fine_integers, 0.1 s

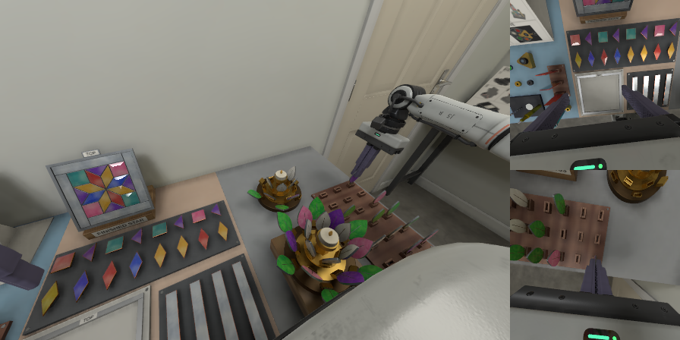R 389 -566 69, 1 17 -98, 100 -5 0, 2. L 350 269 219, 0 0 -100, 0 -100 0, 128. Base. Camera 146 -38 478, 67 -33 -66, -44 -90 0
38874,-56632,6904,-21815,-20788,-1892,219,35003,26943,21898,31414,16,-3,12800,0,0,0

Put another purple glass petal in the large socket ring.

39417,-56014,8842,-22014,-20509,-1804,19,35016,26955,21887,31411,21,0,12800,-5,8,2
